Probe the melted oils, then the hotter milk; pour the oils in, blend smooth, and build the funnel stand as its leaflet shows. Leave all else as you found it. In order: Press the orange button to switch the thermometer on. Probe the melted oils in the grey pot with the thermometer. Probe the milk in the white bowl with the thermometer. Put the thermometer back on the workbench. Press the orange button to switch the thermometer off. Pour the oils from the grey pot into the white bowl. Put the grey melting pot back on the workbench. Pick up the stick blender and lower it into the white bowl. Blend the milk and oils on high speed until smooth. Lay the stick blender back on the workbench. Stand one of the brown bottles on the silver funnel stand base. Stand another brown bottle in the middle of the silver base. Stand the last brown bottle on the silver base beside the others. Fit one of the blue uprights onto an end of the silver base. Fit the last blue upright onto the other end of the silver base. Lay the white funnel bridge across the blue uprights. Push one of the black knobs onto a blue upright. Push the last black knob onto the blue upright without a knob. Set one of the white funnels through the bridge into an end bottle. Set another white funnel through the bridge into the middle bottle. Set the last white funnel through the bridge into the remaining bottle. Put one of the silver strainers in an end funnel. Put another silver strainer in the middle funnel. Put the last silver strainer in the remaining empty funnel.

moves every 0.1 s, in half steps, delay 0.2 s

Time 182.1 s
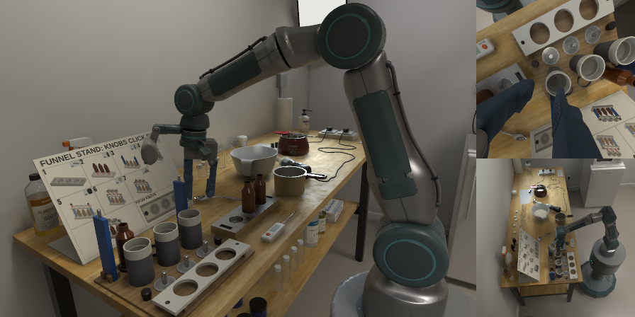C517 R461584446489599500403489478038e549491404

R410500444499506502500
R410500444499508502500
R411502445499508502500
R416500448499508502500
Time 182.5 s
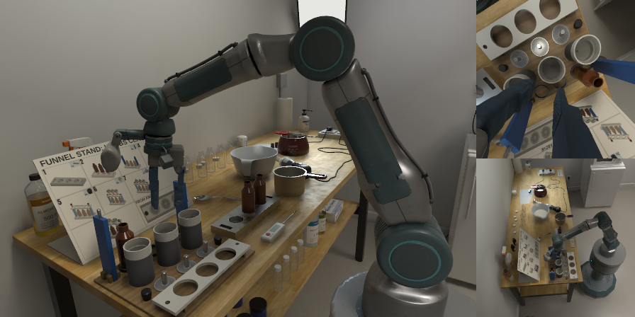C517 R442584434489599500402489484038e536496403

R433500459499506502500
R453500469
R475498483498502503500
hold
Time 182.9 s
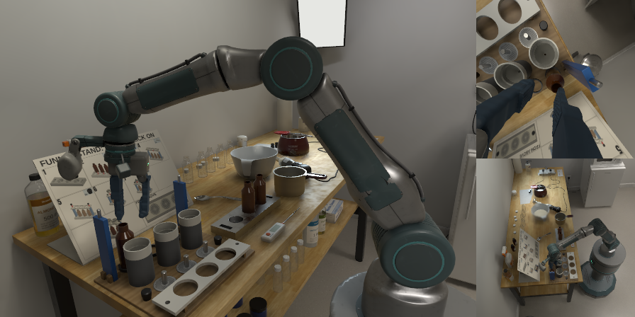C517 R424585423489599500401489489038e522503402

R502496501
hold
hold
hold
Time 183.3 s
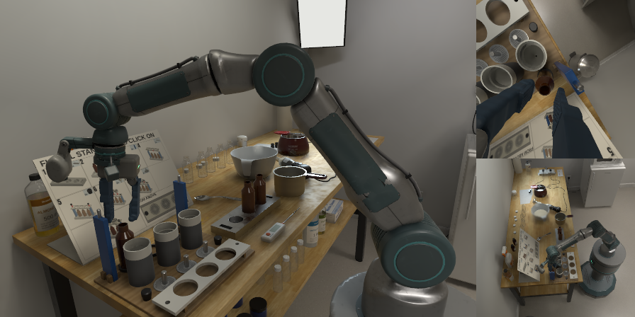C517 R421585421488599499401488490038e520505401

hold
R505496504
hold
hold
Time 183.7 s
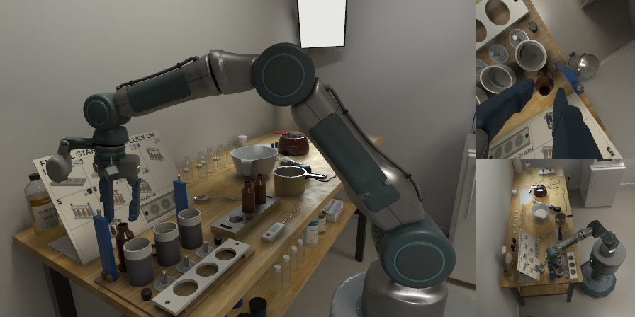C517 R420585421488599499401488490038e520505401

hold
R503516502
R508536503501500498495
R509540504
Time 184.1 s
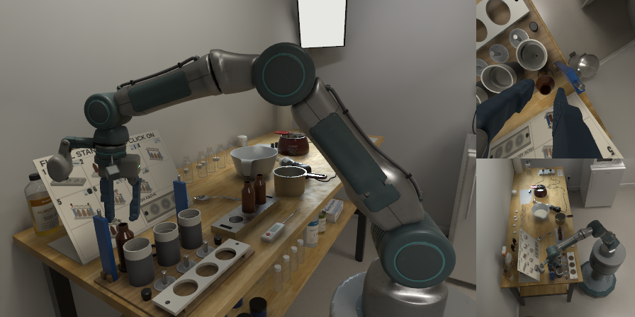C517 R421585422488599499401488490038e520505401

R510528503
R509512502
hold
hold
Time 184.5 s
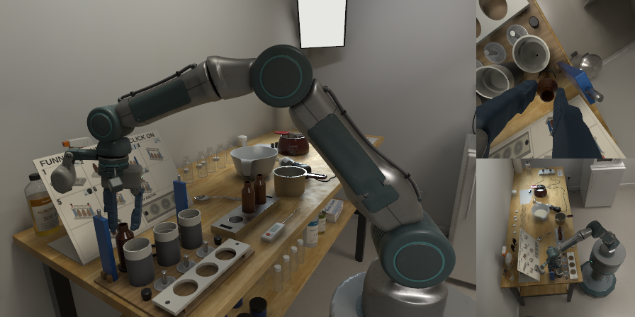C517 R422592422489599500401489490033e519505402

R502496501499500502467
hold
R504496501500500500500
R503498500
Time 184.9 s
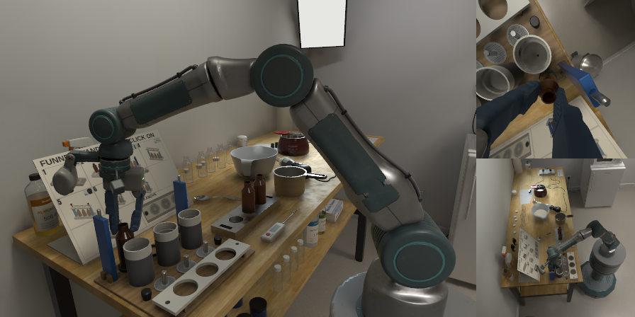C517 R422593422489599499401489490023e519505402

hold
hold
hold
R503468500
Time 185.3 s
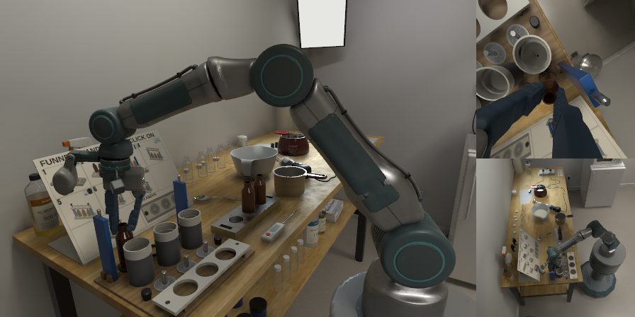C517 R422593422489599499401489490021e519505402

R502436501
R504404501
R508394503
R522394517
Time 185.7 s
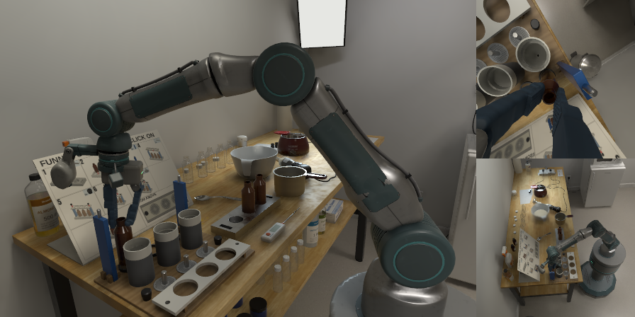C517 R422587422489599499401489490021e521504402

R545410534
R571444552
R591476562
R597496567
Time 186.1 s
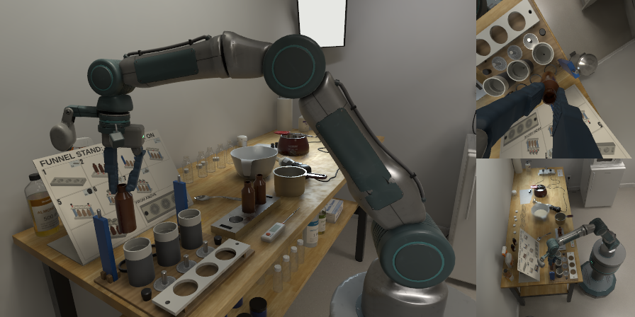C517 R426566425488599499401488490021e526501402

R598502570
R598504570
R596504568
R596502568
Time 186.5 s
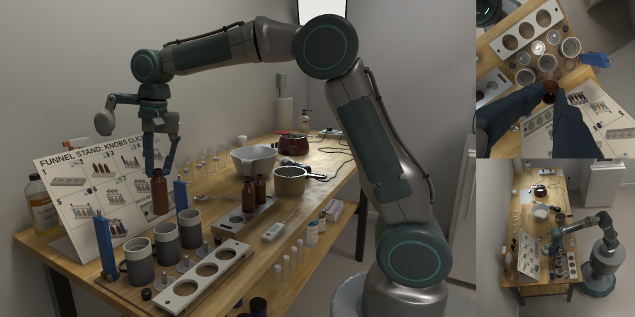C517 R445564439488599499401488490021e541494404

R596502568
R596502568
R596506568
R595512567
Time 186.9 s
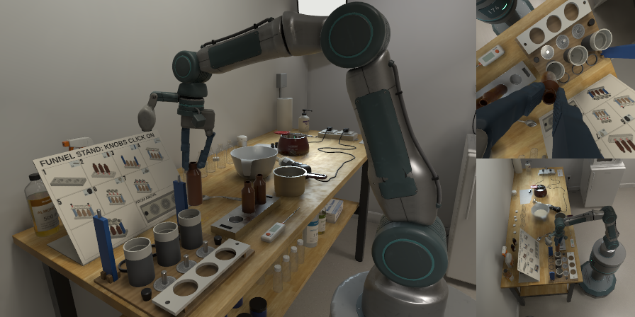C517 R465565453488599499401488490021e553490404

R587526561
R563558543
R536586522
R514584508
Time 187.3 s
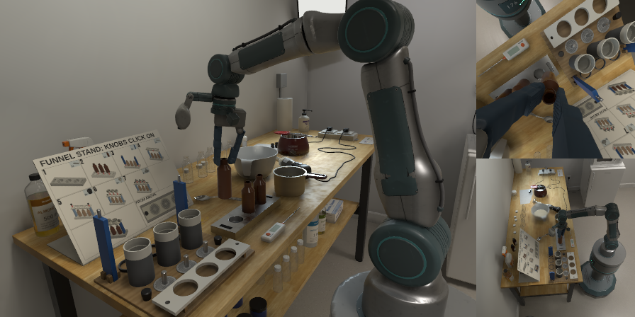C517 R484568467488599499401488490021e561488405

R504562501
R502532497
R502512497
R501500498
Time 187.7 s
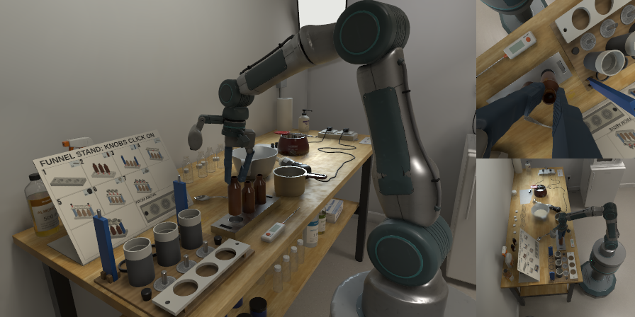C517 R489584471489599499401489490021e559489408

hold
hold
hold
hold
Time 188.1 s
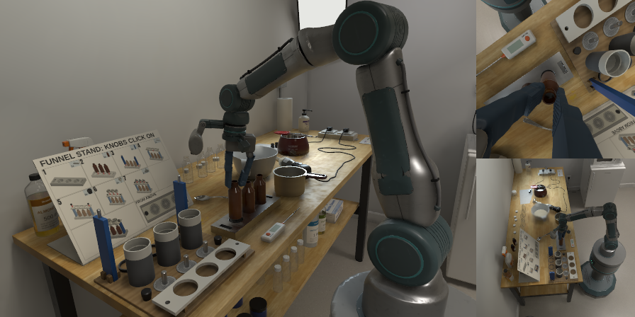C517 R489586471489599499401489490021e559489408

hold
R499498494
hold
hold
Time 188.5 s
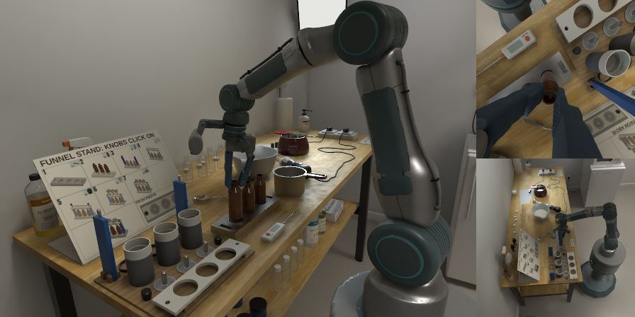C517 R489586471489599499401489490021e559489408

hold
R502506497501500498500
R504512498503500500500
R502518497503500500500
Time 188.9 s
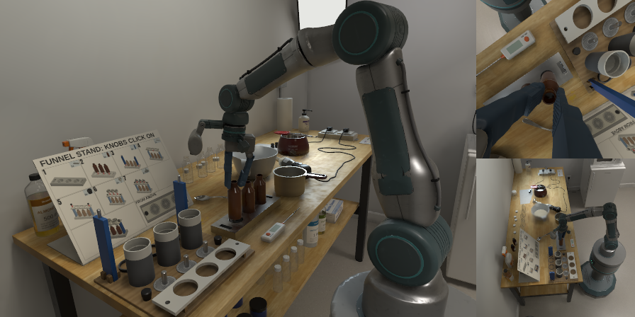C517 R489586470489599499401489490021e559489408

R501518498
R501520498
R501520498
R501514498
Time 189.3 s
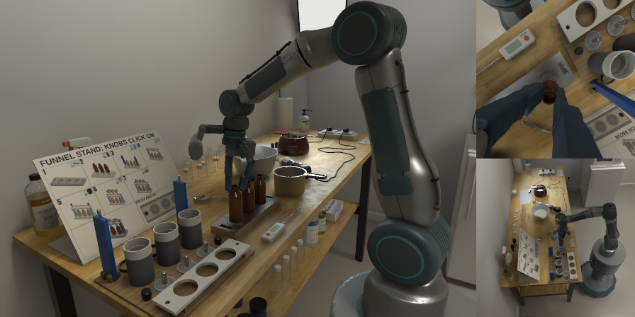C517 R489590470489599500401489490021e558489408

R501506498
hold
hold
R500504497500500500514
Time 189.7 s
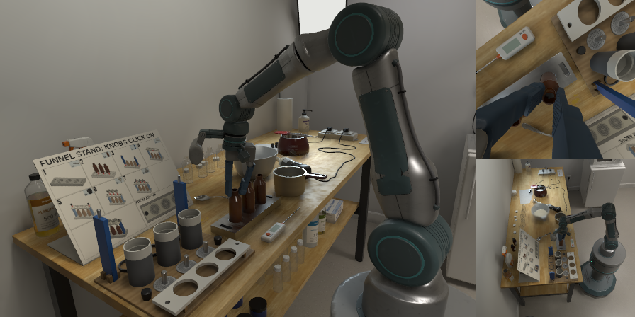C517 R489593470489599501401489490021e558490409

R498502496
hold
hold
R501498498
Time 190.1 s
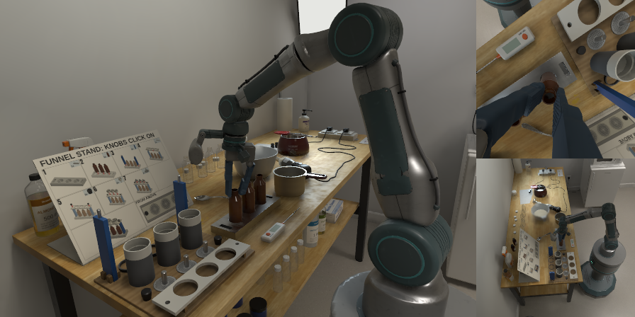C517 R489593470490599501401490490025e557490409

hold
hold
hold
R498476499
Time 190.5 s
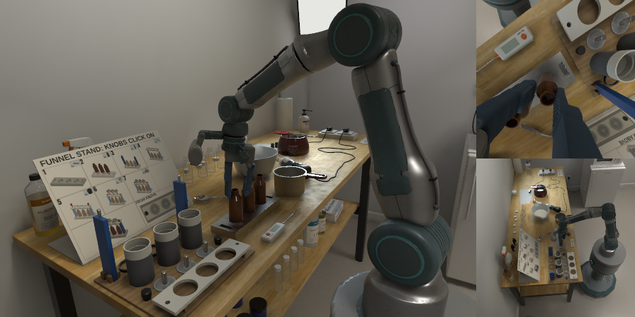C517 R488594470489599500401490490035e557490409

R491456498500502500504
R469448494500514497500
R446452492498526496507
R430454492498532496500
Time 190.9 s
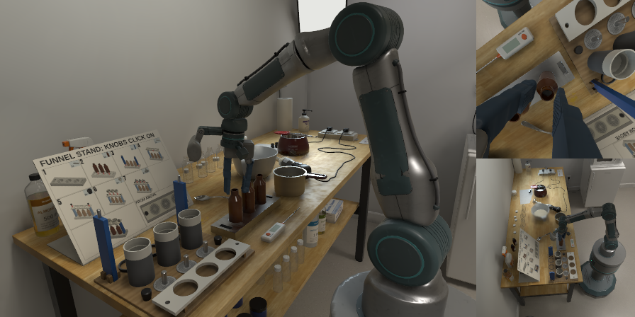C517 R488589470489599501401489491036e558489408

R428454493498534496504
R427452490498534496500
R426454489498536496505
R424454490498536496500
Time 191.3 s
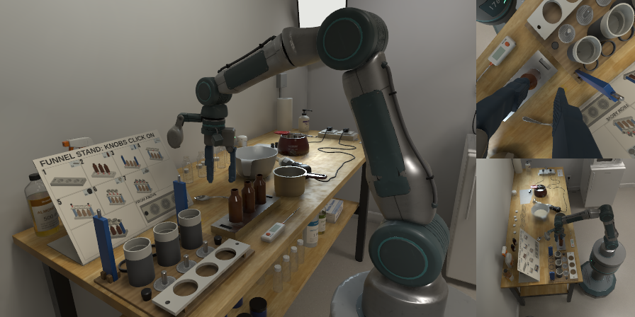C517 R474580469493600501401493512047e551492411

R426454491498536496504
R429456491498534496500
R433462492498530496500
R455488496498522499500
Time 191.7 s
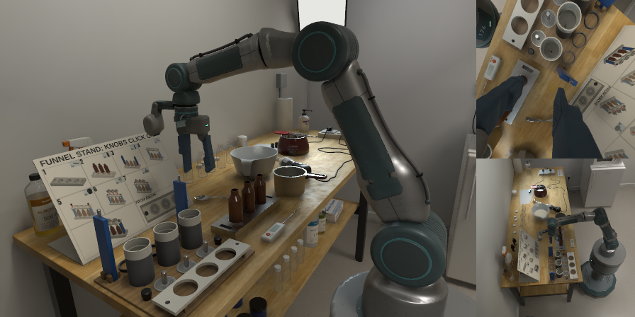C517 R459570467497600501408497538056e539497414

R478516496
R497518498499504502500
R501508498
R502502501
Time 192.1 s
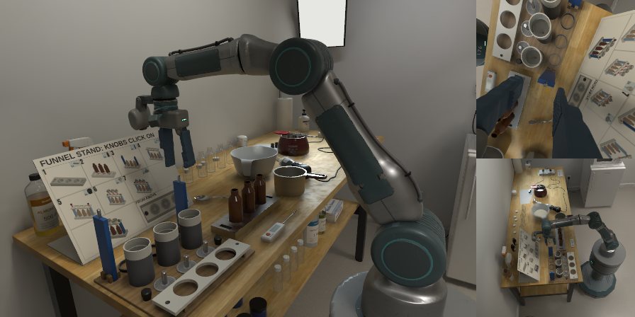C517 R448568466500600500415499552056e530502417

hold
hold
hold
R501516498
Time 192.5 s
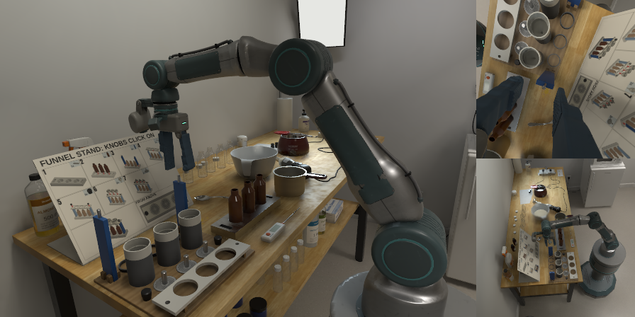C517 R448569466499600500415499553056e530502417

R502536497501500498500
R502548497
R502548497
R502548497
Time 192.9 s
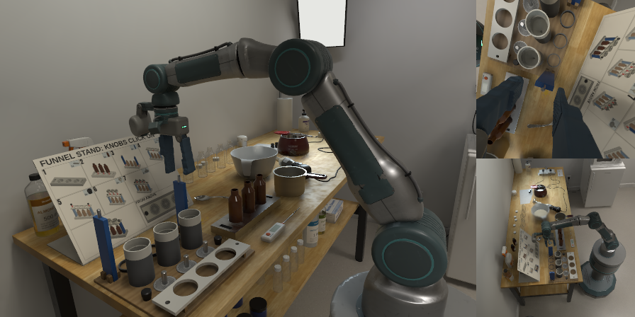C517 R448573466500600500415500553056e530503417

R501546498502500501493
R504536498
R508524496
R506510495
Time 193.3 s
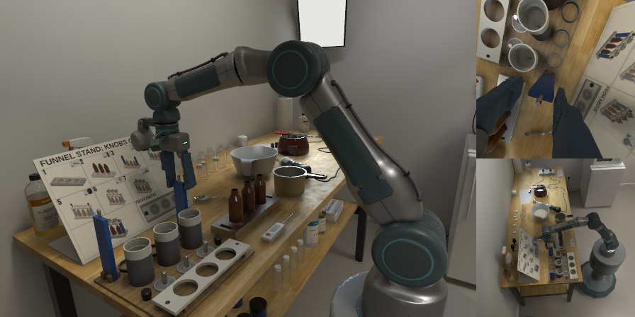C517 R448584466500600501415500553056e529503418

R504502498
hold
R503498500500500500460
R501498498500500500460
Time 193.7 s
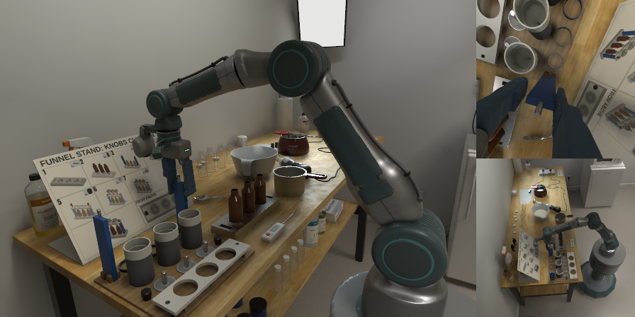C517 R449587465500600501415499553049e529503417

R501498498500500500460
hold
hold
hold
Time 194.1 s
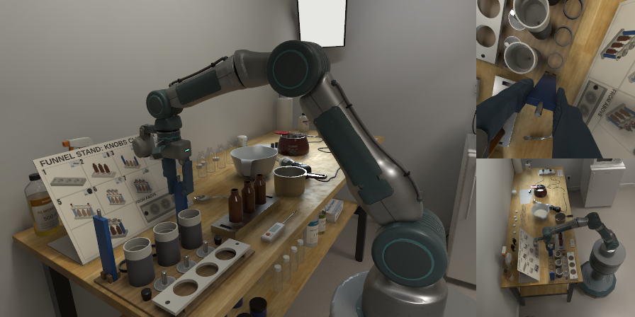C517 R449587465500600501415499553039e529503418

R503474502
R510454510
R530456536
R555478562
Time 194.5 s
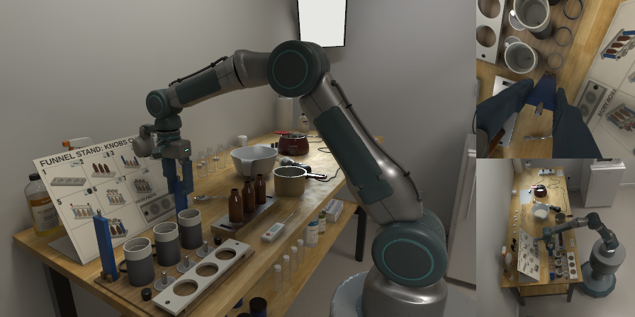C517 R449586466500600501415500553039e529503417

R565490577
R566490581500502500500
R569490581
R569490581501502498500
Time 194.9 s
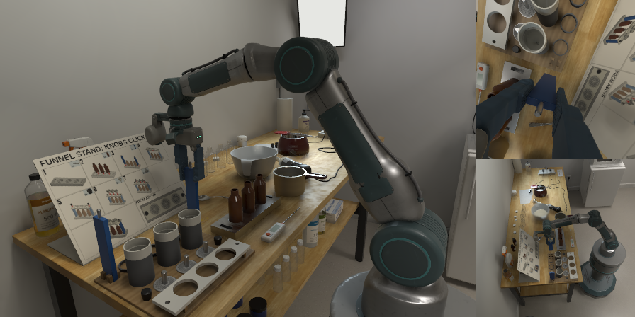C517 R458580477499600501415499553039e534501421

R569492581
R568492579501502498500
R568492579
R569490578
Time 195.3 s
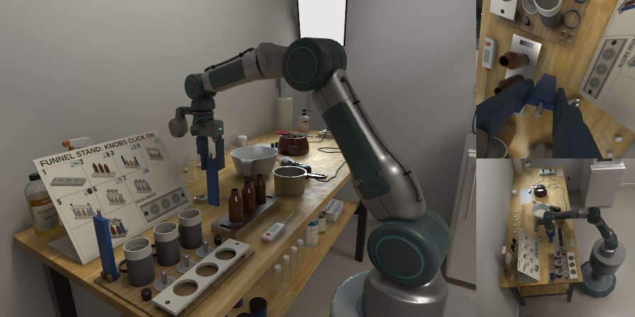C517 R472579494500600500416500554039e539502427

R573490573
R581492562501502498500
R592492538
R600490514
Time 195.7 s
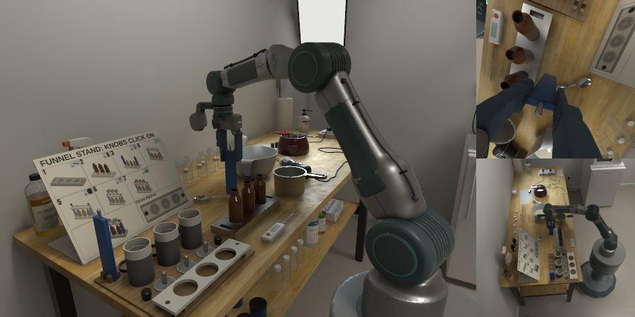C517 R486578511500600500416500554039e544503435

R602488492502502501500
R593496483
R564512486
R530526493
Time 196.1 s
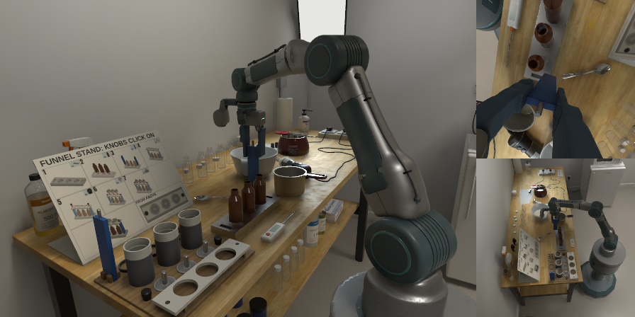C517 R507576516499600501417499556039e554499433

R508524496
R504510495
R504498495
R502496497
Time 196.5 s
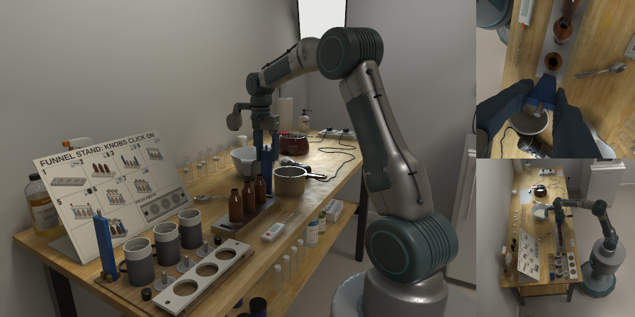C517 R515581514499600501417499556039e557497430

hold
hold
hold
hold
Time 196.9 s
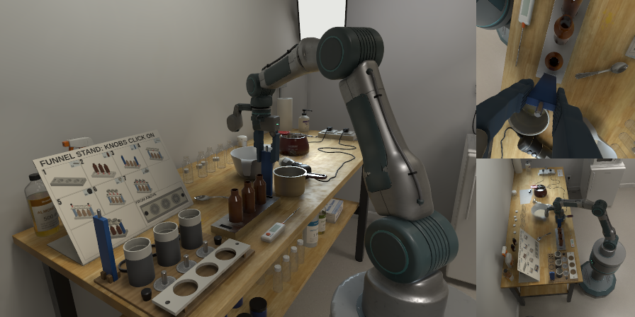C517 R516581514499600501417499556039e558497430

R501496496
hold
hold
hold
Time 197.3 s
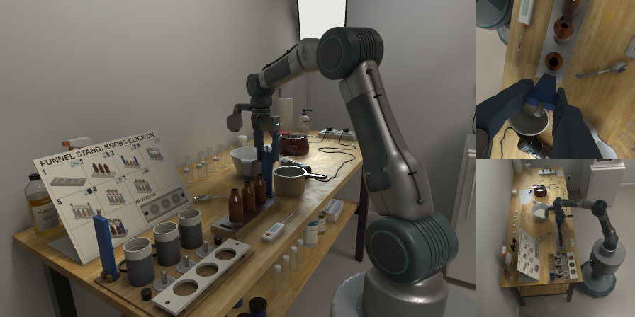C517 R516581514499600501417499556039e558497430

R499502494502500497500
R498506493504500495500
R498508493
R501506496
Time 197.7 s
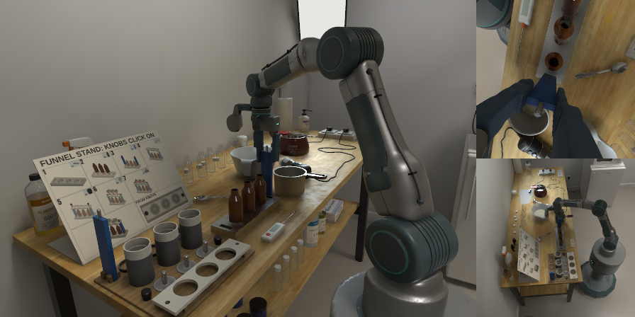C517 R516581514500600501417500556039e557497430

R502504497
hold
R500500497
hold
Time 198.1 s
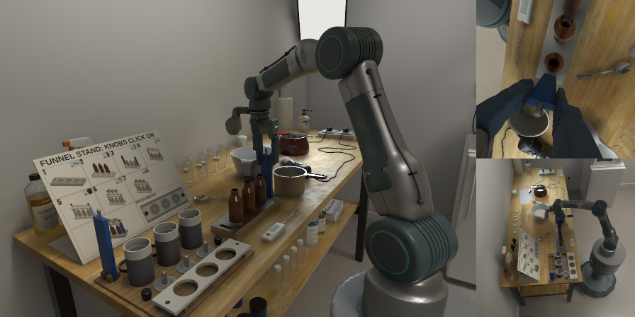C517 R515583513502600502417500556039e557496430

hold
hold
R501510496
R501522496
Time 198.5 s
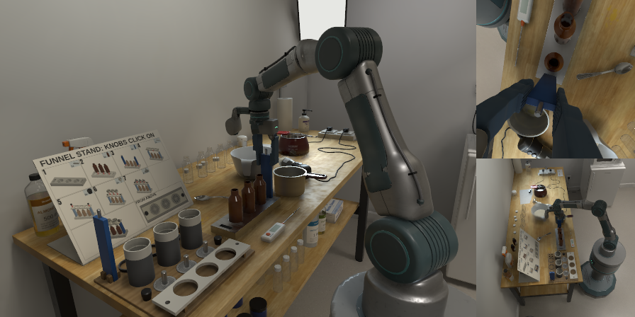C517 R515584513502600502417500556039e557497430

R501520496
R500508497
hold
hold
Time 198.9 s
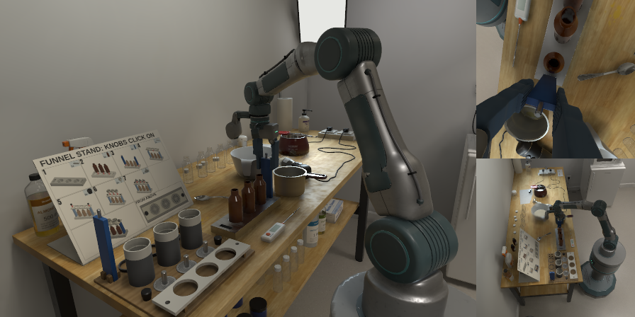C517 R515588513502600503417500556039e557497430

R498498496500500500512
R497496498
hold
hold
